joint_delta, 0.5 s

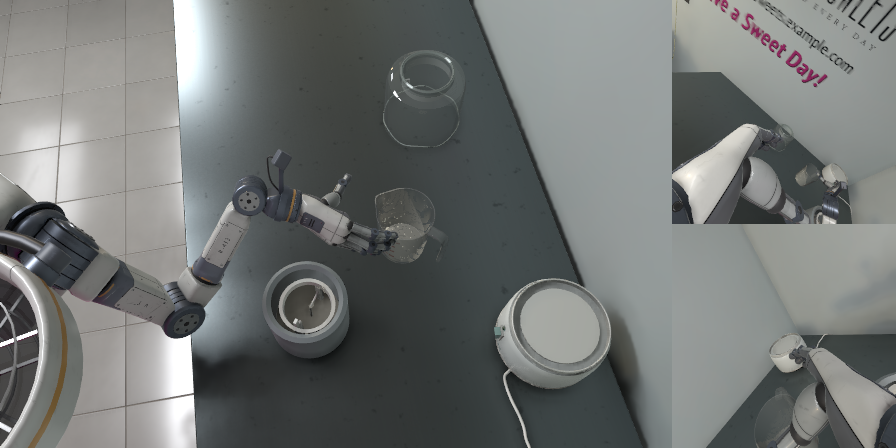R joints 8 16 15 117 -37 -77 117, 457 -464 1168, 84 -36 -41, -39 -92 1, 96, tips 15 -27 114, 21 120 115, 4 121 117, -12 121 113, -28 115 94. L joints 79 47 -18 110 97 -85 90, 393 83 1482, -8 -92 -38, -99 4 13, 96, tips 15 12 123, 21 -106 124, 4 -106 125, -13 -107 122, -28 -104 102. Torso joints 743. Camera 45 -730 2080, 34 29 -89, 58 -81 -5

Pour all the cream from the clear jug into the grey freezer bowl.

done
